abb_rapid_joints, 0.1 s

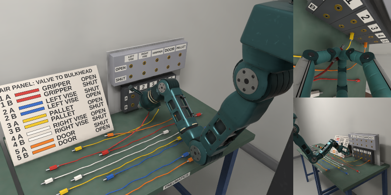R joints 0 15 109 16 -83 76, 613 -24 114, 71 -39 -59, -15 -90 41, 0, tips 0 -11 151, 0 0 146, -11 6 151. Torso joints 705. Base. Camera -265 531 739, 74 -45 -50, -50 -86 5
MoveAbsJ [-0.4,15.4,109.2,16.0,-83.3,76.2], vmax, fine, tool0;
g_MoveTo 0.0;
Set_thumb [0.0,-11.2,150.5];
Set_index [-0.2,-0.1,146.1];
Set_middle [-11.0,6.3,151.2];
Set_torso [705.4];
Set_base [0.0,0.0,0.0];

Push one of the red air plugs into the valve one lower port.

MoveAbsJ [5.4,18.6,104.6,29.6,-89.4,60.0], vmax, fine, tool0;
g_MoveTo 17.8;
Set_thumb [0.0,10.8,137.3];
Set_index [-18.1,-11.1,130.1];
Set_middle [17.0,-9.6,129.0];
Set_base [0.1,0.0,0.0];
